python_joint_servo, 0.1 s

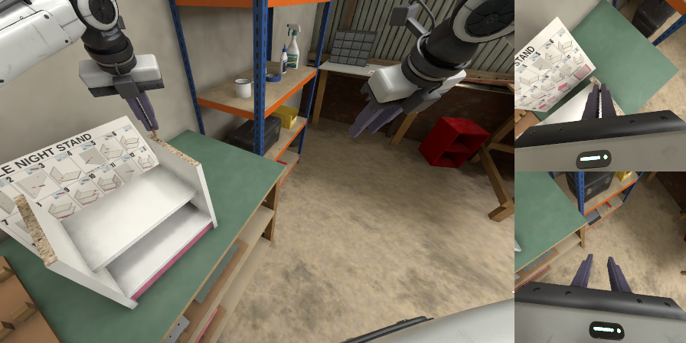R joints 127 73 -102 121 85 -92 47, 461 -363 355, 46 -13 -88, -6 -99 12, 36. L joints 98 16 -76 60 74 -95 49, 652 135 335, 34 4 -94, 13 -99 0, 6. Torso joints 391. Base. Head -15 43. Camera 150 -21 585, 70 -19 -69, -26 -97 0
right.servo_j([2.218, 1.282, -1.777, 2.104, 1.491, -1.601, 0.815])
right.gripper.move(0.036)
left.servo_j([1.719, 0.288, -1.328, 1.054, 1.284, -1.665, 0.861])
left.gripper.move(0.006)
torso.move(0.391)
base.move(0.000, 0.000, 0.000)
head.move(-0.260, 0.758)

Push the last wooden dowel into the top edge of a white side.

left.servo_j([1.705, 0.281, -1.336, 1.045, 1.277, -1.664, 0.854])
left.gripper.move(0.000)
